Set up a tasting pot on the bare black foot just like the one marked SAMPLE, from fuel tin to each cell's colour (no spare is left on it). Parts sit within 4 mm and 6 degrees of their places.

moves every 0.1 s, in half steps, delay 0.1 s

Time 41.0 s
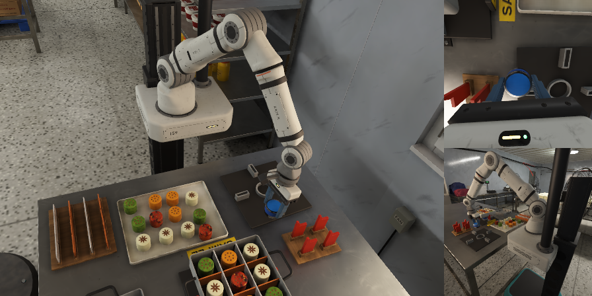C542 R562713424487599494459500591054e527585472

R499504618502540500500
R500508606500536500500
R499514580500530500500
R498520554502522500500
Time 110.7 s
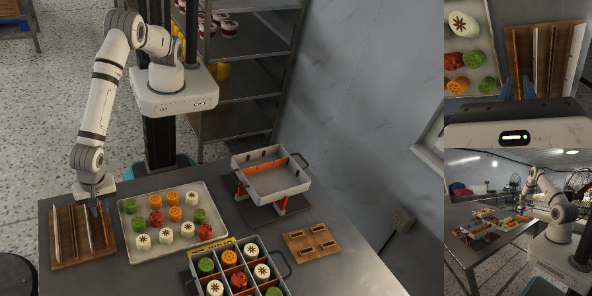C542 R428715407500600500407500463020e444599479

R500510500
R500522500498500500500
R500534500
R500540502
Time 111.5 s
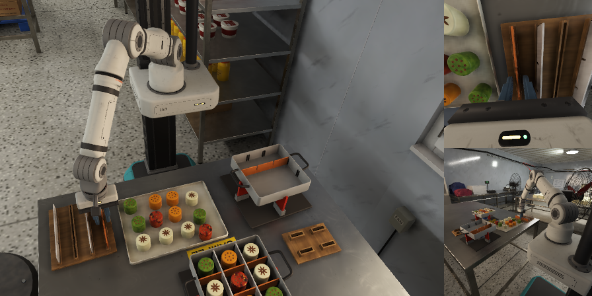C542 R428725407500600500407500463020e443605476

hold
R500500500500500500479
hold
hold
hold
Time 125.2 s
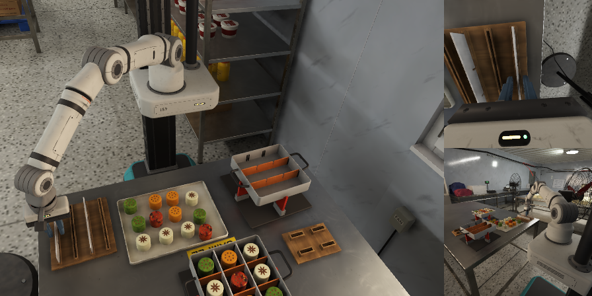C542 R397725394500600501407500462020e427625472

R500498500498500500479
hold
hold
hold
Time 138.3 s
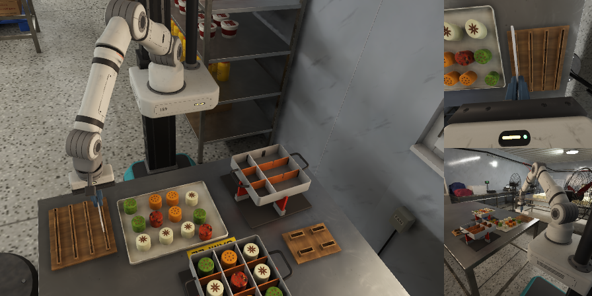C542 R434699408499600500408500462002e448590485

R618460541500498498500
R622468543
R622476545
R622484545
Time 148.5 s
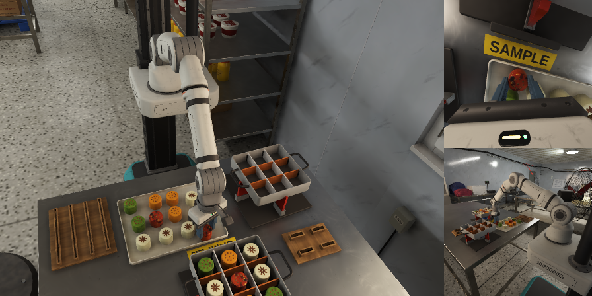C542 R509724400500600500425500433039e488612474

R500470500500498500500
R502444502500494500500
R506422508500490500500
R517402517500486500500
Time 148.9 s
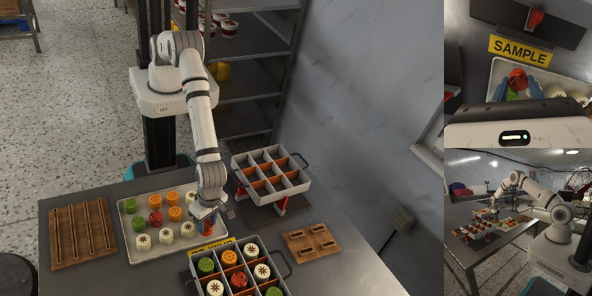C542 R509713401500600500428500430039e487605477

R529396529500482500500
R546404546500482500500
R561422562502482500500
R575446573502482500500
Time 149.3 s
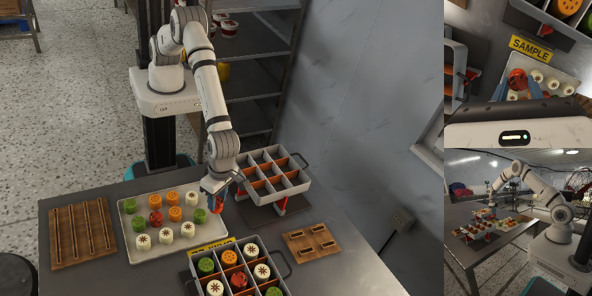C542 R519693410500600500438500421039e490592488

R581466579502482500500
R585484583500482500500
R586494585500482500500
R586498585500482500500
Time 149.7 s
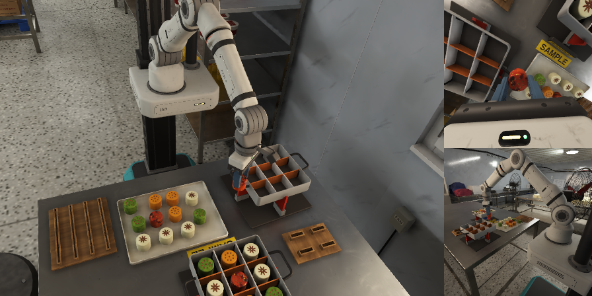C542 R537688427499600500450499414039e498584498

R585500583502482498500
R581500579502484498500
R573502571500486500500
R556506556500488500500
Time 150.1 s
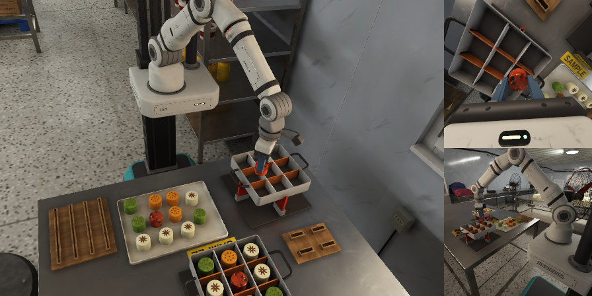C542 R555689444499600500460500408039e506582507

R538512538502492500500
R519512521502496498500
R508510508500498498500
hold
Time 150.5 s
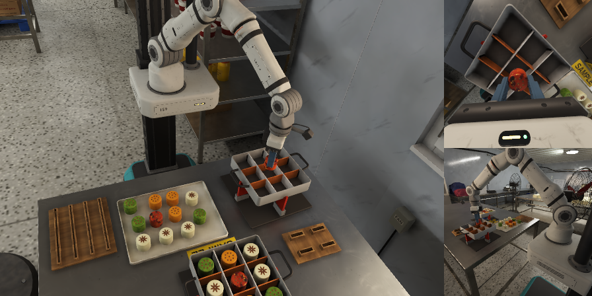C542 R561691449500600500464500407039e509582509

R500502500
R500500500
hold
R500500500
R502512500
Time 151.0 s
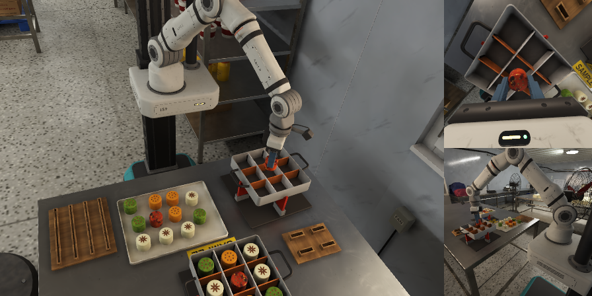C542 R561691449500600500464500407039e509583508

R504526502
R502540502
R500546500
R500542500
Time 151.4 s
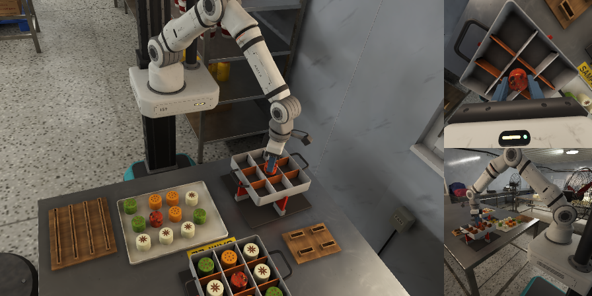C542 R561699450500600500464500407039e511586506

R500534500
R500520502
R500508500500498500510
R500500500500498500507
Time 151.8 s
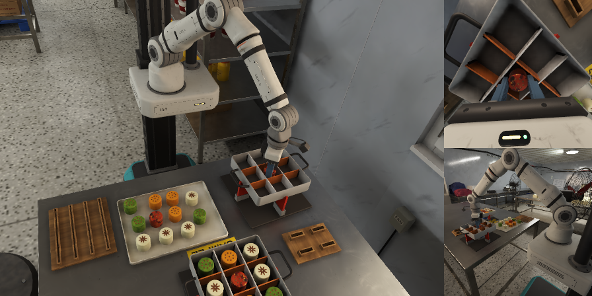C542 R561704450500600500465500406042e513588505

hold
hold
hold
hold
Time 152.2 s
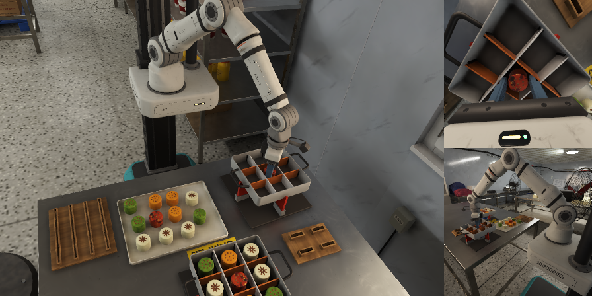C542 R561704450500600500465500406046e513588505

hold
hold
R500484500
R496466500
R478450495
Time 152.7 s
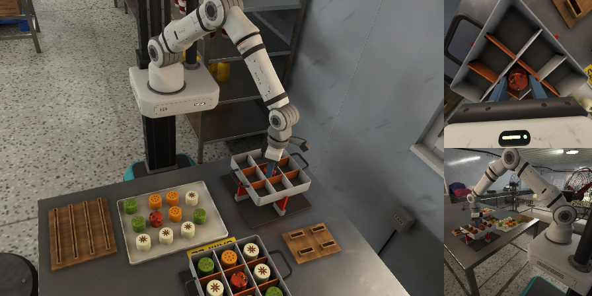C542 R561701449500600500465500406046e512587506

R456444490
R421456479
R395476472500498500512
R381492467
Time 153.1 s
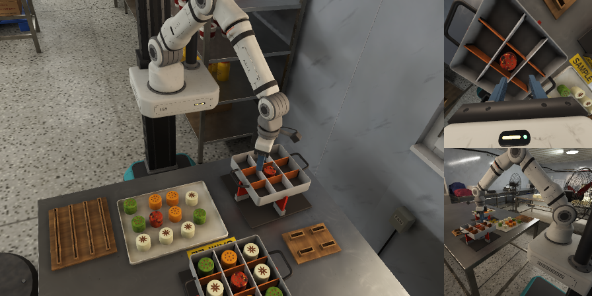C542 R545692446500600500466500406046e501579507

R379498467500498502500
R379502469
R379508469
R381522469
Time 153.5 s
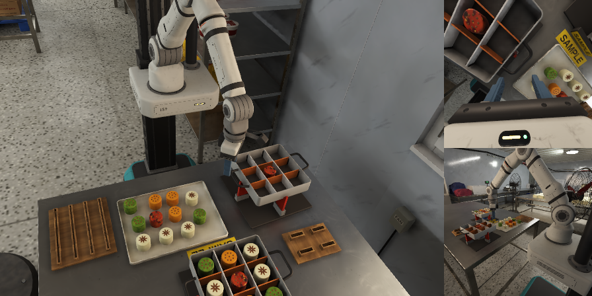C542 R519693439500600500467500406058e488575505

R389538471500498500500
R409560476
R429578483498498502500
R458578490
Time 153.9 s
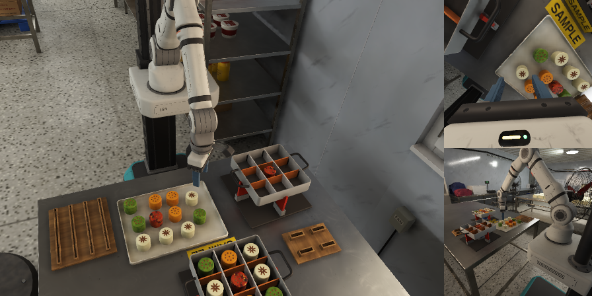C542 R499705434500600500468500405058e481579497

R482562495
R494540498
R498524500500500500500
hold
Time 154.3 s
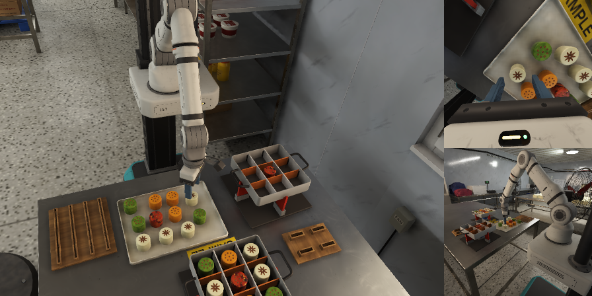C542 R496715434500600500468500405058e481584491

R500502500
hold
hold
R500508502
R500518502
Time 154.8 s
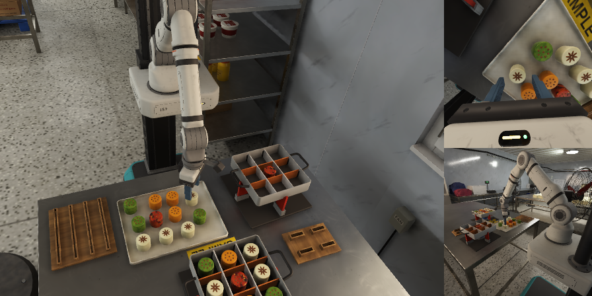C542 R496716434500600500468500405058e481585491

R500528502
R500532502
R500528502
R500520500
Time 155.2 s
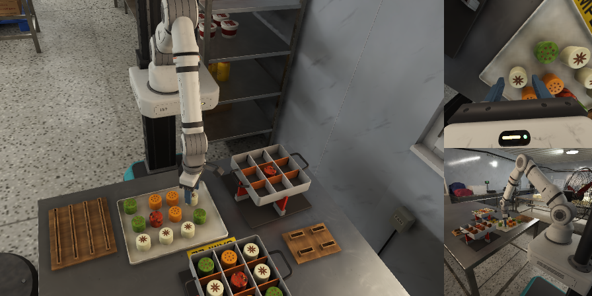C542 R496722434500600500468500405058e482588488

R500510500
hold
R500500500
R500500500500500500460
R500500500500500500460
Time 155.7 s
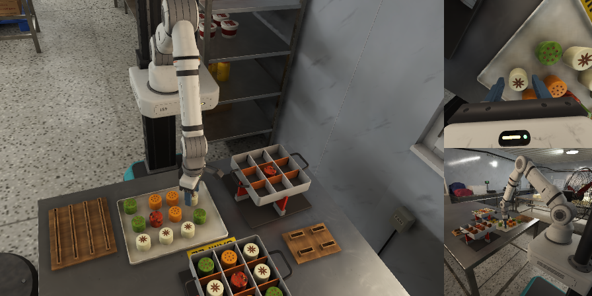C542 R496724434500600500468500405058e482589487

R500500500500500500460
hold
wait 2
R498498500500500500460
R500498500500500500460
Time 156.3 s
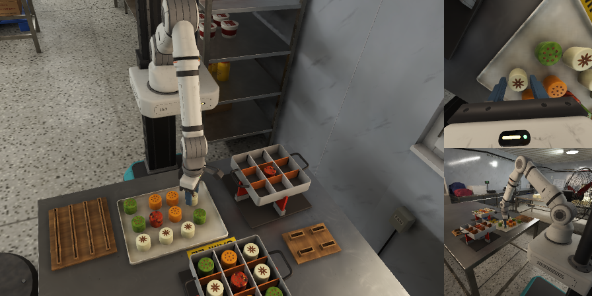C542 R496724434500600500468500405041e482589487

R500500500500500500490
R500500502500500500490
R500498500500500500490
R500498500
hold
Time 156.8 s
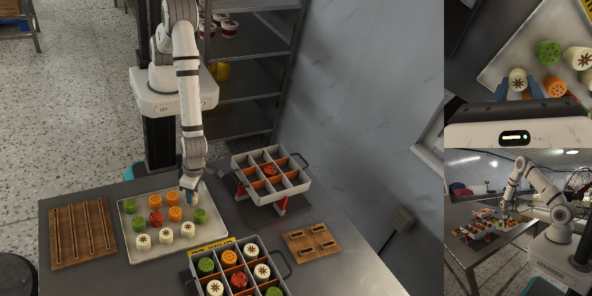C542 R496723434500600500468500405039e482589487

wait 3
R500484500
R500464500
R504434504
R512410508
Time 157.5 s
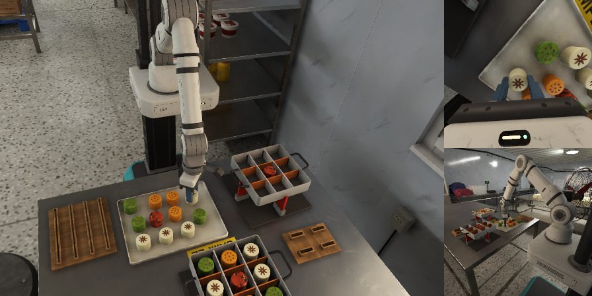C542 R496718434500600500468500405039e481585491

R531394517
R549390526
R572404539502502500500
R590426548
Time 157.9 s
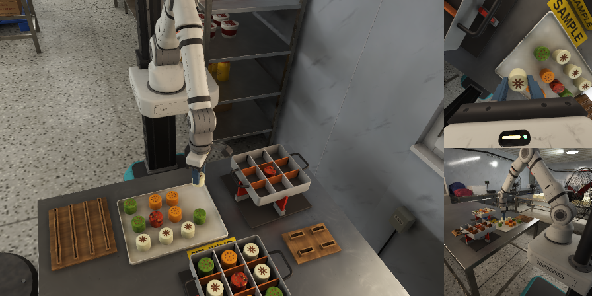C542 R504696438500600500468500405039e483573505

R606452556500502500500
R615472559
R617488563
R617496561502502498500
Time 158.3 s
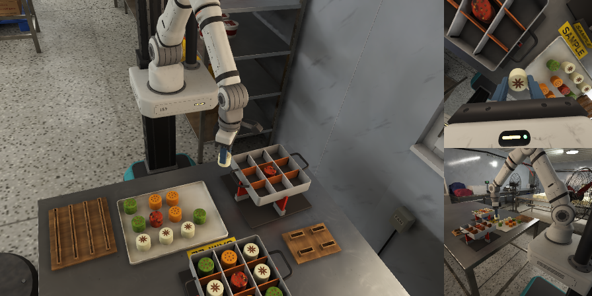C542 R528686450499600500467499406039e492570514

R617500561
R617502561
R613504561500502500500
R604506558
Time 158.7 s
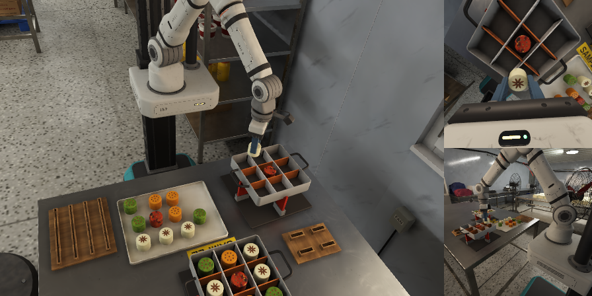C542 R553686463499600500466500406039e504573519

R582514545
R557522530
R529522515
R510516506
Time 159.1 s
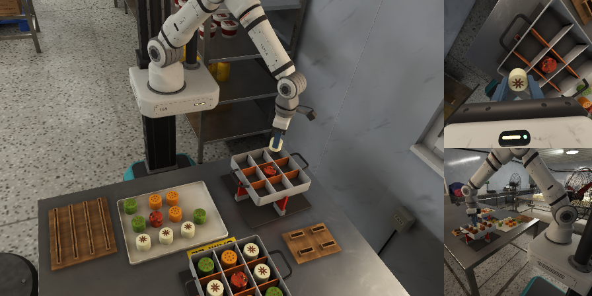C542 R569690471499600500465500406039e512577520

R502508500
hold
hold
hold
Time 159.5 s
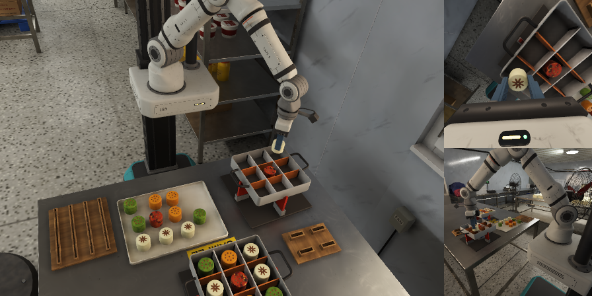C542 R570691471500600500465500406039e512578520

R498512500500500498500
R498528500
R498540498
R500544498
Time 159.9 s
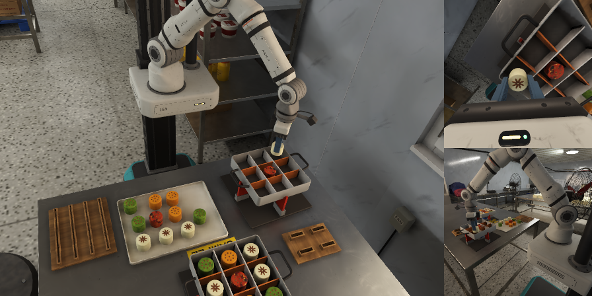C542 R569697471500600500465500406039e514580518

R500542500
R500534502
R500518500
R500506500500500500510
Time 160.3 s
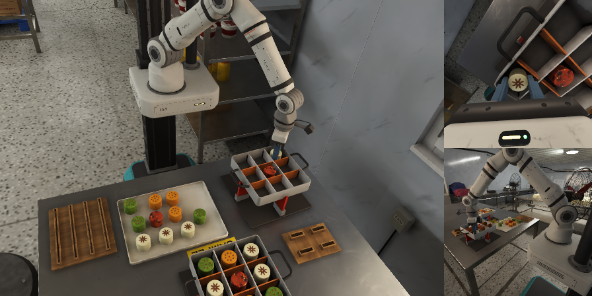C542 R569704471500600500465500406039e516583516

R500500500500500500507
hold
hold
hold
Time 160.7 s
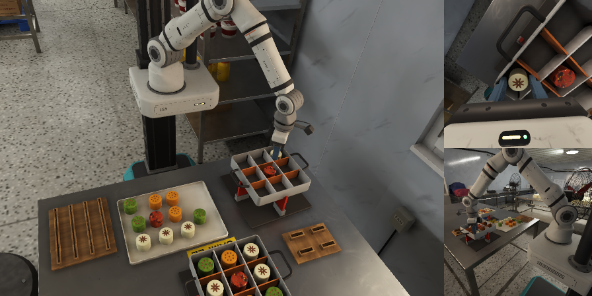C542 R570704471500600500465500406046e516583516

hold
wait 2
R500484500
R496466498
R481450485500496500500
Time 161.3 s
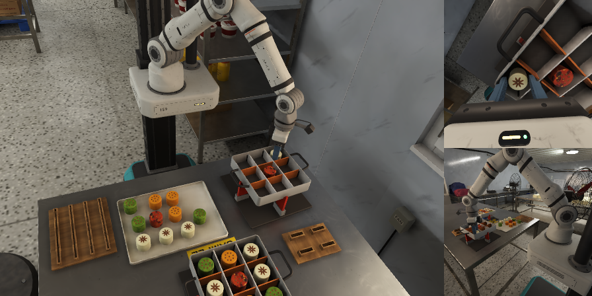C542 R569701471500600500465500406046e515581517

R461444466500492500500
R434458443500490500500
R413478426500488500512
R404494416500486500500
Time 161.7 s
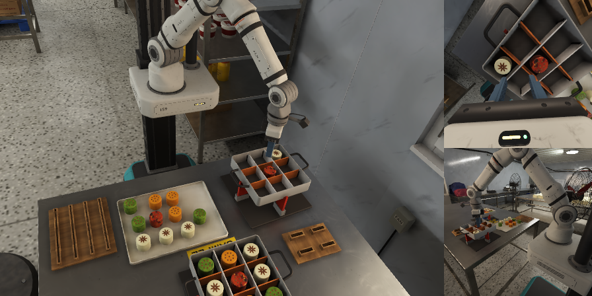C542 R556692460501600500472500404047e506576514

R402500414500486502500
R402500414500486502500
R402500416498486502500
R402504416498486500500
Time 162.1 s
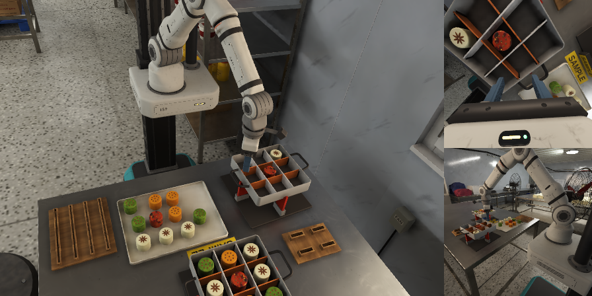C542 R535692442500600501482501402058e496577505

R402510416500486500500
R404522416500486502500
R409536420498486502500
R421556431498486500500
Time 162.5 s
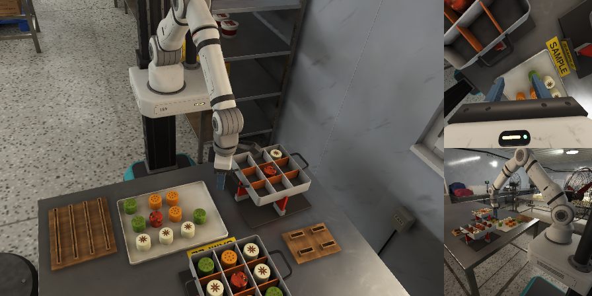C542 R514697424500600501493501400058e487583494

R436574443498488500500
R458576464498490502500
R479566483498492502500
R494542494498494500500
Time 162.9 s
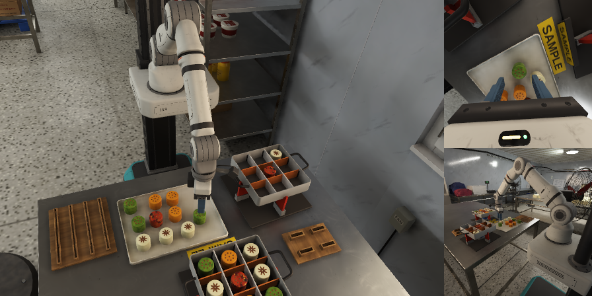C542 R504712416500600500501500400058e484593484

R500524498
R500510500
R500504502500500500500
hold
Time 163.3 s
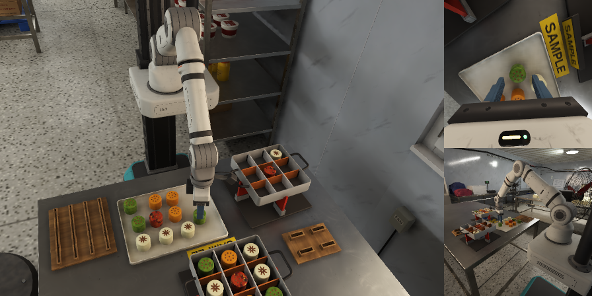C542 R503715416500600500503500400058e484595483

hold
R502508500
R502518500
R502528502
R502532502
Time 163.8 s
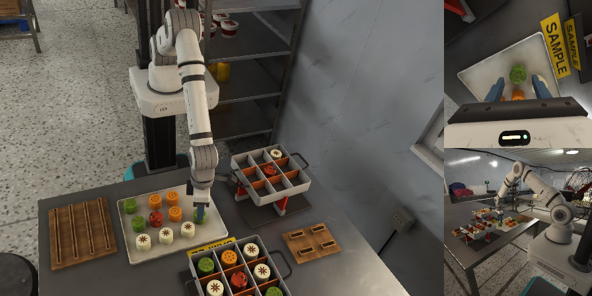C542 R504718416500600500502500400058e485597482

R500530500
R500522500
R500510500
hold
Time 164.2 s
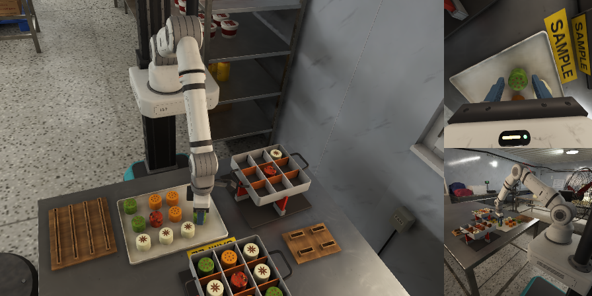C542 R504724416500600500502500400058e485600480

hold
R500500500500500500460
R500500500500500500460
R500500500500500500460
R500500502500500500460
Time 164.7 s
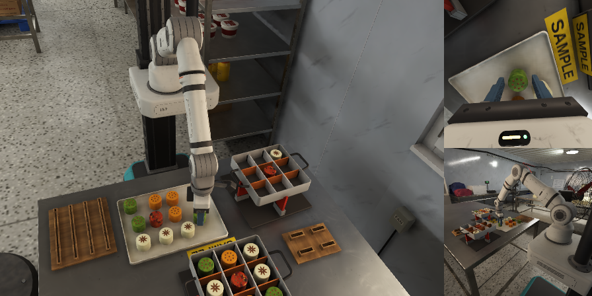C542 R504724416500600500502500400051e485600480

R498498502500500500460
R500498500500500500490
R500500500500500500490
R500500500500500500490
